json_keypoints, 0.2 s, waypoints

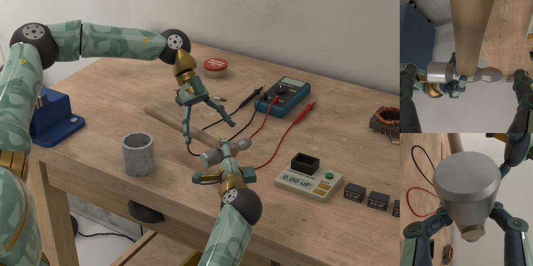R 433 265 1013, 4 100 -3, -1 3 100, 11, tips 0 -10 95, 0 12 96. L 418 310 1030, 26 -62 -74, 93 38 2, 83, tips 0 48 97, 0 -49 97. Camera 233 -713 1691, 14 83 -54, 98 -18 -3
{"right": {"points": [428.1, 145.1, 1016.8, 433.5, 264.5, 997.9, 433.2, 265.4, 1028.5], "thumb": [0.0, -9.5, 95.0], "index": [0.0, 12.0, 96.0]}, "left": {"points": [386.6, 384.7, 1119.2, 466.1, 329.9, 1031.3, 370.5, 291.0, 1029.6], "thumb": [0.0, 48.5, 96.6], "index": [0.0, -48.7, 97.1]}}

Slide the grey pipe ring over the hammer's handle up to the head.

{"right": {"points": [427.5, 144.5, 1017.0, 432.9, 264.0, 1003.9, 432.7, 264.6, 1023.9], "thumb": [0.0, 18.1, 73.4], "index": [0.0, -26.1, 59.0]}, "left": {"points": [374.1, 398.7, 1144.1, 456.8, 348.7, 1056.1, 363.7, 304.1, 1054.6], "thumb": [0.0, 49.5, 96.4], "index": [0.0, -49.8, 96.8]}}
